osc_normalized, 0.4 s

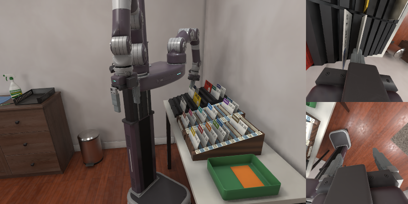R 213 -404 395, 0 0 -100, 0 -100 0, 94. L -48 598 151, -12 -12 -98, -71 -68 17, 2. Base. Camera 741 -854 671, -61 70 -37, 77 64 -5

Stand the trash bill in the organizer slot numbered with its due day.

[0.000, 0.000, 0.000, 0.000, 0.000, 0.000, -1.00, 0.083, 0.064, 0.534, 0.000, 0.000, 0.000, 1.00, 0.000, 0.000, 0.000]
